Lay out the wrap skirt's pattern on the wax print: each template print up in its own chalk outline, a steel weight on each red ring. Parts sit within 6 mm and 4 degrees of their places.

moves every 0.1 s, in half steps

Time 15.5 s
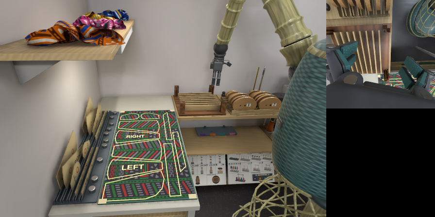C528 R592620571500600499475499403112e598461506

hold
R500496500
R500486500e500486500
R500472498e500472500
R500458498e500460498
R500450498e500456494
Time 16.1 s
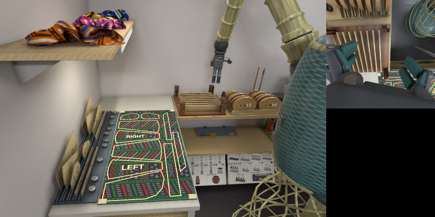C528 R592616571500600499475499403112e598456506

R500450498e500454494
R500454498e500456498
R500456500e500458500
R500458500e500458500
R500460498e500460502
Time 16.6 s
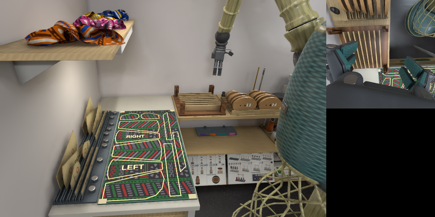C528 R592602571500600499475499403112e599444505

R500458498e500458502
R500456500e500458500
R500460500e500460502
R500458498e500460500
R500460498e500460500
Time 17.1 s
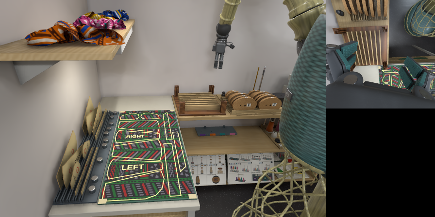C528 R592591571500600499475499403112e599433505

R500460498e500460502
R500466500e499462508
R500480500e497474510
hold
hold
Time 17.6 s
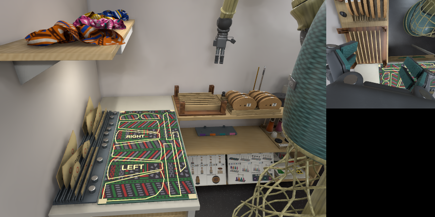C528 R592584571500600499475499403112e598425507

hold
hold
R500496498
hold
R498500496
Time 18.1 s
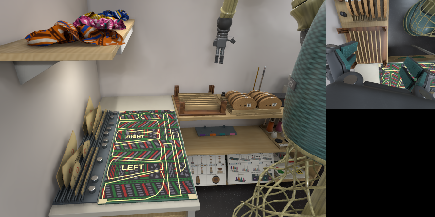C528 R592584571500600499475499403112e598425506

R493506489498496498500
R487512481494492496500
R484520475492490495500e489510509
R481526466490488495500e491512513
R477532458488486493500e483516511
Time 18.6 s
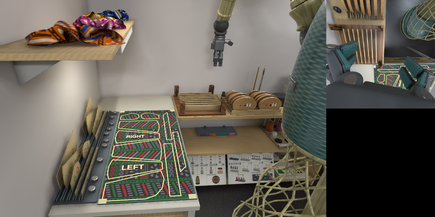C528 R589588566504600494482495402112e595428508

R474536450487482491500e475522510
R470542442485478489500e471526514
R469544433485476489500e469528516
R470548427483474489500e465532515
R474550422481470486500e465538517
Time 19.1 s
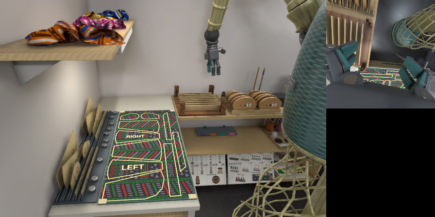C528 R582599552515598484499484401112e586435511

R475554414479468484500e462544521
R475554410477466484500e460546521
R479552408477466484500e460550521
R483552404479464484500e460554521
R485550403479460484500e462556523
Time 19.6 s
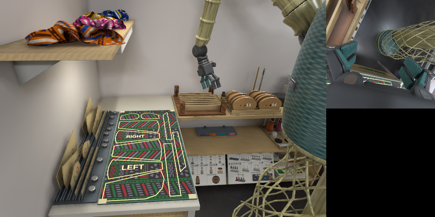C528 R575615526539588474528462412112e575448515

R485548403479460484500e462560523
R485548403481460486500e462564523
R485546405481458488500e464566521
R485542407483458491500e466568521
R483540406483458493500e468570522
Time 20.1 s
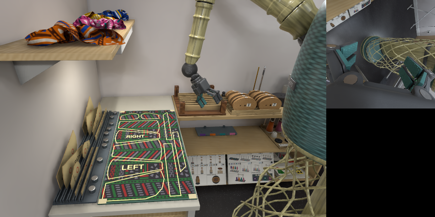C528 R571627500559578479553443437112e564465520

R481538408484458497500e470572522
R477536412486458499500e472574522
R473532414488460503500e476574520
R466530415487464507500e479572516
R462528417489466511500e481572515
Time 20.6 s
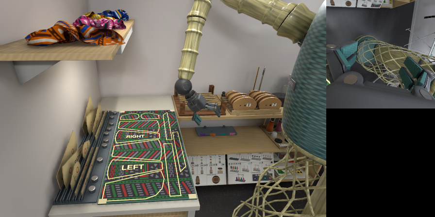C528 R564637476565576495571437469112e555485524

R458524421491468513500e485572517
R454520420491470517500e490574521
R448516422490472519500e491570517
R444510425492476521500e493568515
R441506427494480524500e495566514
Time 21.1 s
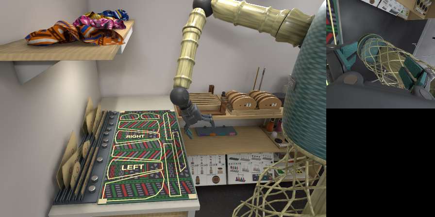C528 R550642455552585505585448496112e551505528

R439500433494484526500e499564514
R439496437494488526500e499556512
R438492443494492526500e503554514
R438488447494494526500e505554514
R439486453494496526500e503548508
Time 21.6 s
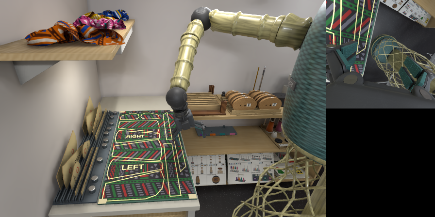C528 R533640439530595506595470508112e551521530

R443482459494498524500e504542506
R448482466496500522500e505542510
R450480470496500522500
R456482477496502520500
R461482481497502516500
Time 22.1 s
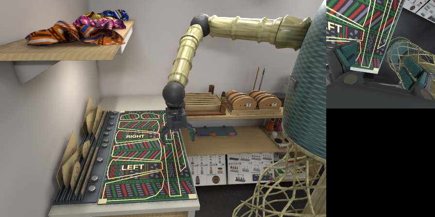C528 R519635430510599502599489509112e551527530

R467482485497502514500
R473484488497502512500
R479488492497502510500
R486492495500502506500
R492496497
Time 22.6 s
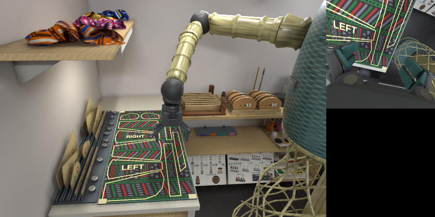C528 R512631427501600500600499507112e550523529

R498498498500500502500
R500500500
hold
hold
B500500499
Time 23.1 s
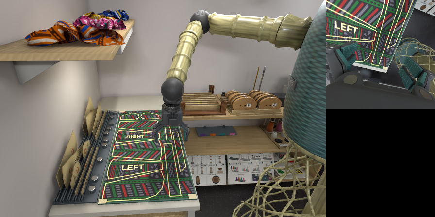C528 R511631427500600500600500507112e550523529

B500500492
B500500481
B500500468
R502498502 B500500456
B500500445
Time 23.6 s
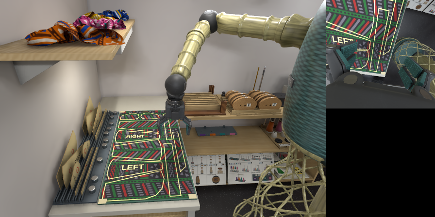C528 R516631443500600500600500496112e563523538

R502500502 B500500437
B500500430
B500500425
B500500424
B500500425
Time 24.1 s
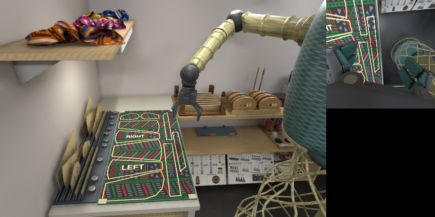C528 R535631478500600500595500470112e604523557

B500500427
B500500433
B500500440
B500500450
B500500462
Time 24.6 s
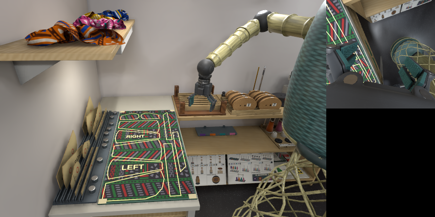C528 R558631503500600500586500449112e645523564

B500500474
R496500498 B500500487
R496500496 B505500497
B517500501
R496502502 B531500501
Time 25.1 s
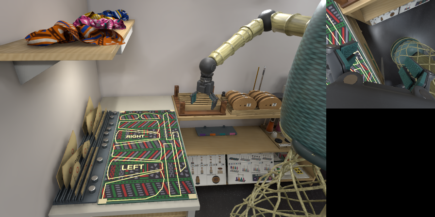C528 R559630509500600500584501446112e651523567

B542500501
B546500501
B545500500
B538500500
B526500500
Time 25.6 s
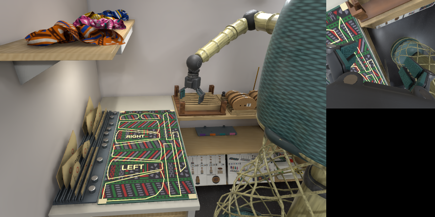C528 R544631527500600500584500446112e637523584

B512500501
B503500508
B500500519
B500500532
R494502500 B500500544
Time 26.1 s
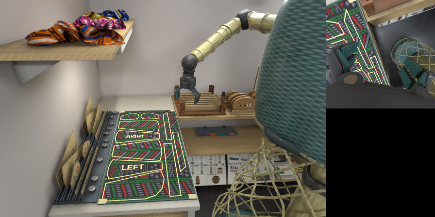C528 R538631523500600500587500451112e626523587

B499500555
R498498498 B499500563
B499500569
R498500498 B500500574
B500500577
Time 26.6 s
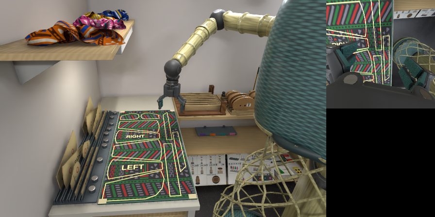C528 R512631492500600500597500476112e584523578

B500500576
B500500573
B500500569
B500500562
B500500554
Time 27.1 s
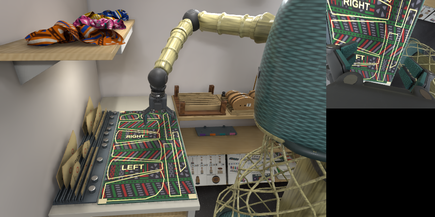C528 R496631457500600500600500501112e543523558

B500500542
B500500530
R502498502 B500500518
hold
R502500504
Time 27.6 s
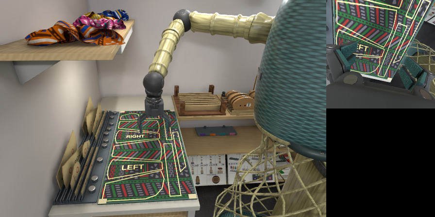C528 R493631446500600500600500510112e529523548

hold
hold
hold
R496506494500500500460
R493514489500500500460
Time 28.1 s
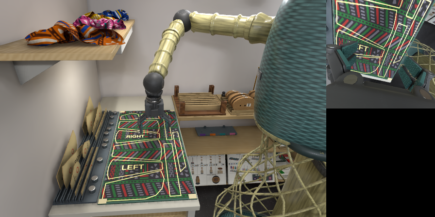C528 R493632445500600500600500509104e529523548

R475528480500500500460
R454540470500500500460e471532462
R431550459500500500460e464544445
R411556455500502502460e459544433
R401558452500502502475e458548423
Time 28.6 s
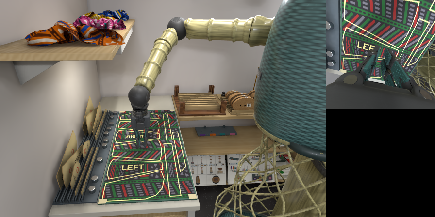C528 R478643437500600500600500509015e521532536

R397558452e462552421
R395556452e464552415
R398556450e470556415
R396546450e473552410
R395538452500500504500e477548408
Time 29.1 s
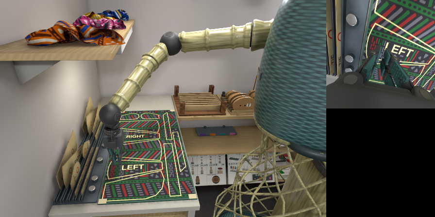C528 R450658424501600500600499509011e511547512

R395524452e481540406
R399512454500502504500e483534402
R407502463e487526407
R420500472500500504500e492522419
R445498484e496516446
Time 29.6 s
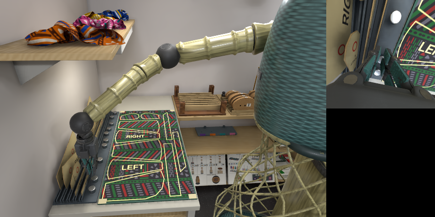C528 R423662413501600500600499508011e507556487

R471498492
R484496497
R492498499
R496500500
R498500500
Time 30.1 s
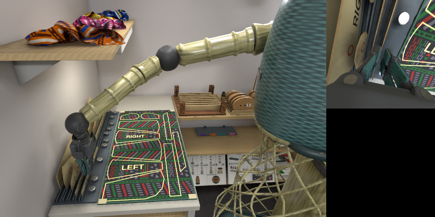C528 R420662413500600500600500508011e507558482

hold
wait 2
R498516500
R496532500
R498528498
R500512498500500500489
